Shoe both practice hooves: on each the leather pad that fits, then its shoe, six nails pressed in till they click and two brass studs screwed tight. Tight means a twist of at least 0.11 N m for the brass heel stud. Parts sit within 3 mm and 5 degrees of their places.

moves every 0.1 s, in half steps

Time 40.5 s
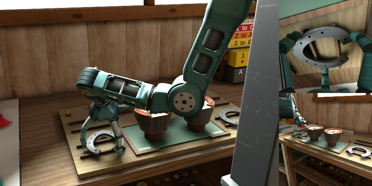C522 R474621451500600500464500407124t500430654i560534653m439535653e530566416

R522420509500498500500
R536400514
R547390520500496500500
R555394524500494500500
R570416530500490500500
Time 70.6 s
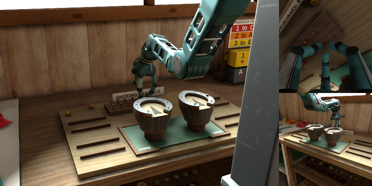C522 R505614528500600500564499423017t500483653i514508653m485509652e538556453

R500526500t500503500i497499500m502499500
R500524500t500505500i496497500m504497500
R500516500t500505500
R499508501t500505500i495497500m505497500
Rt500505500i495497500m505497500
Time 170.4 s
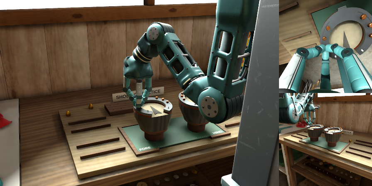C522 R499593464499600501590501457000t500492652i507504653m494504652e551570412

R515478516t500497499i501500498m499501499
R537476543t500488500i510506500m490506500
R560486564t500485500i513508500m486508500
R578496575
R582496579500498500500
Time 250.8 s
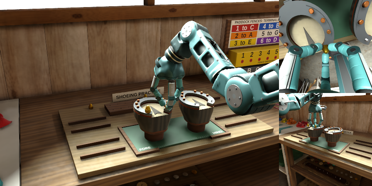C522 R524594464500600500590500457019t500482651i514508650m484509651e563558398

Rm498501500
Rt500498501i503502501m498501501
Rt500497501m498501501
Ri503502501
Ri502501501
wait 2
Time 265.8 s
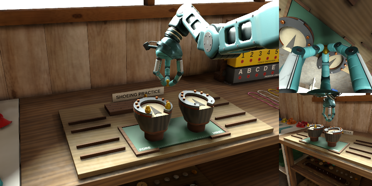C522 R529586490500600500589500546011t500487651i512507651m488507651e555537437

B440502471
B448502475
B457501480
Ri475487483m526487482 B466501486
R494504503 B476501490
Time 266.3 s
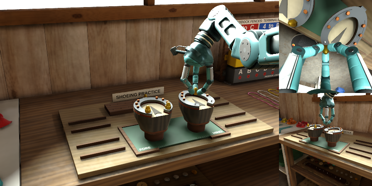C522 R549585471499600500592500539011t500487651i512507651m488507651e572537415

B487500494
R496504504
Ri475487483m526487482
Ri475487483m526487482
Ri475487483m526487482
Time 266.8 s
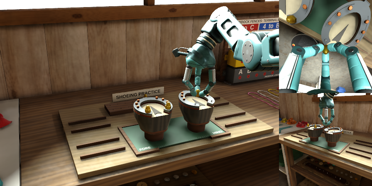C522 R549586470500600500592500538011t500487651i512507651m488507651e574537412

Ri475487483m526487482
Ri475487483m526487482
Ri475487483m526487482
Ri475487483m526487482
Ri475487483m526487482
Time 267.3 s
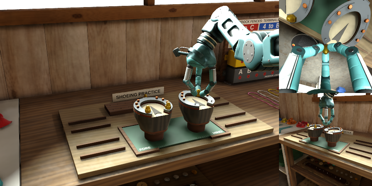C522 R550586470500600500592500538011t500487651i512507651m488507651e574537412

Ri475487483m526487482
R500502500i475487483m526487482
R494514503500506500500i475487483m526487482
R489528509500508500500i475487483m526487482
R490534507500506500500i475487483m526487482
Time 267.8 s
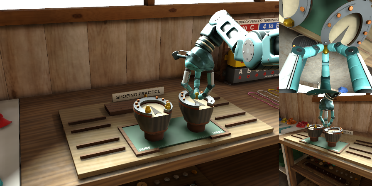C522 R548590471500600500594500535011t500487651i512507651m488507651e573536412

R496528504i475487483m526487482
R500518500500502500500i475487483m526487482
Ri475487483m526487482
Ri475487483m526487482
Ri475487483m526487482
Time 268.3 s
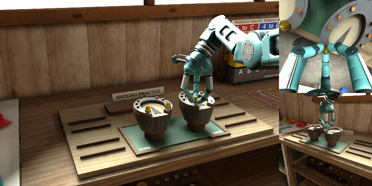C522 R548593471500600500594500534011t500487651i512507651m488507651e573536412

Rt500520488i475487483m526487482
R499500501i475487483m526487482
R500502503i475487483m526487482
R500506503501498499500i475487483m526487482
R500510500i475487483m526487482
R499510499500500500500i475487483m526487482
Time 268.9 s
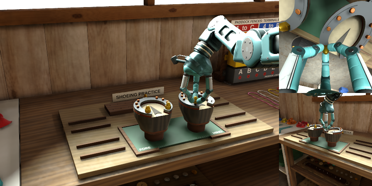C522 R548593472500600501594499534011t500487651i512507651m488507651e573535412

Ri475487483m526487482
R500510500i475487483m526487482
Ri475487483m526487482
R499502501i475487483m526487482
Ri475487483m526487482
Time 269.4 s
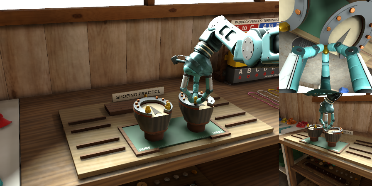C522 R548593472500600500594500534011t500487651i512507651m488507651e573535412

Ri475487483m526487482
R500502500i475487483m526488482
Ri475487483m526488482
Ri475487483m526488482
R500496500i475487483m526488482
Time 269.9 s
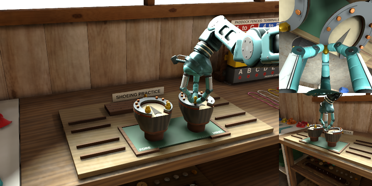C522 R548593472500600500594500534011t500487651i512507651m488507651e573535412

R500482497i475488483m526488482
R500470500i475488483m526488482
R500466500i475488483m526488482
R499470501i475488483m526488482
Ri475488483m526488482
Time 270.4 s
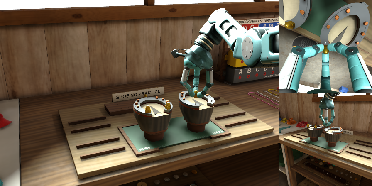C522 R548587472500600500594500534011t500487651i512507651m488507651e573535412

Ri475488483m526488482
R500500500i474488483m526488482
Ri474488483m526488482
R501506499500502500500i474488483m526488482
R501518496500506500500i474488483m526488482
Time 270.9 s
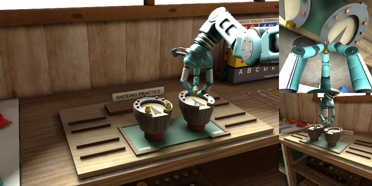C522 R548587472500600500594500533011t500487651i512507651m488507651e573535412

R501530496500506500500i474488483m526488482
R500530497i474488483m526488482
R500522500i474488483m526488482
R500512500i474488483m527488482
Ri474488483m527488482
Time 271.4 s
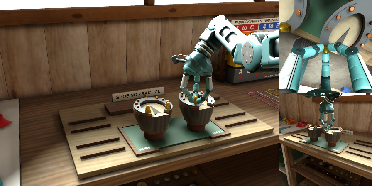C522 R548593471500600500595500531011t500487651i512507651m488507651e573538411

Ri474488483m527488482
Ri474488483m527488482
R500502500i474488483m527488482
R500506500i474488483m527488482
R501510499i474488483m527488482
R501510499i474488483m527488482
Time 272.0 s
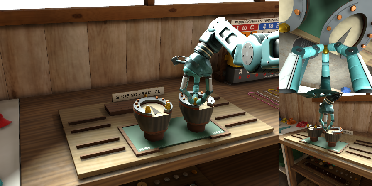C522 R548594471500600500595500531011t500487651i512507651m488507651e573538411

Ri474488483m527488482
Ri474488483m527489482
Ri474488483m527489482
Ri474488483m527489482
R500504500499506499500i474488483m527489482
R500502500499518499500i474488483m527489482
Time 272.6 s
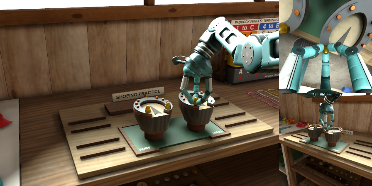C522 R548594471500600500596500529011t500487651i512507651m488507651e573538411

R500502500500538500500i474488483m527489482
R500502500500562500500i474488483m527489482
R500502500500582500500i474488483m527489482
R500502500500594500500i474488483m527489482
R500502500500598500500i474488483m527489482
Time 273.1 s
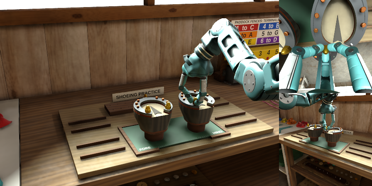C522 R548594471500600500594500467011t500487651i512507651m488507651e574552403

R500502500500600500500i474488483m527489482
R500502500500596500500i474488483m527489482
R499502499501590501500i474488483m527489482
R499500499503568500500i474488483m527489482
R499496499501536499500i474488483m527489482
